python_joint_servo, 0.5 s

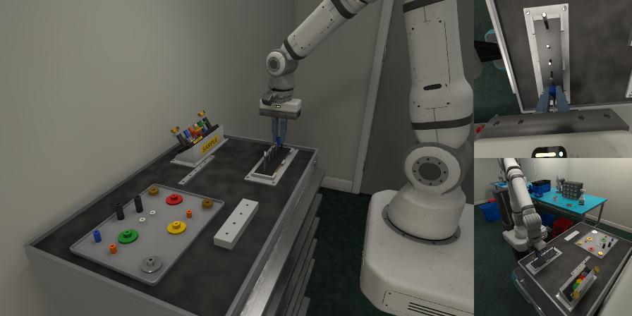R joints 19 11 122 0 47 -107, 449 -131 68, 0 0 -100, 100 -3 0, 11. Torso joints 517. Base. Camera 207 726 457, 36 -81 -46, -92 -40 -2
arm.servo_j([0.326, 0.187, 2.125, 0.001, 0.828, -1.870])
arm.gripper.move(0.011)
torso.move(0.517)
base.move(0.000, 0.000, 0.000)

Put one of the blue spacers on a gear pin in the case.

arm.servo_j([0.328, 0.207, 2.141, 0.001, 0.791, -1.873])
arm.gripper.move(0.000)
